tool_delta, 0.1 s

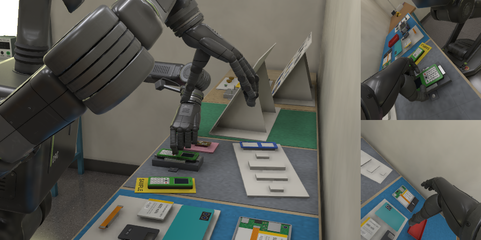R 73 208 796, 0 100 0, 100 0 -6, 96, tips 15 -12 123, 21 106 124, 4 106 125, -13 107 122, -28 104 102. L 5 464 1152, 0 100 -1, 27 1 96, 22, tips 17 -21 107, 17 -72 108, 6 -43 74, -10 -41 66, -21 -39 59. Base. Camera 500, 0 30 95, 100 -2 0

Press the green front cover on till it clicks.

L500500502500500500496t500498500i501504500m500500500r500500501l500500501 B500500500
